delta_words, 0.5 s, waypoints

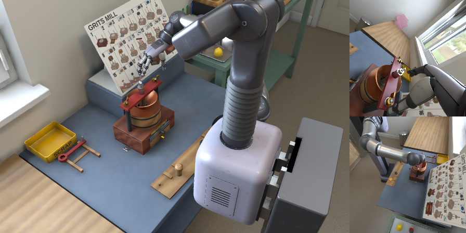R -85 762 1053, -14 99 -9, -81 -17 -56, 81, tips 13 -10 103, 19 88 105, 5 89 105, -8 34 56. Base. Camera 1795, 0 69 73, 100 1 0

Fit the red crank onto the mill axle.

R left 18 down 3 away 5 cw 4 close 23t500516501i500487501m500486500r500500500
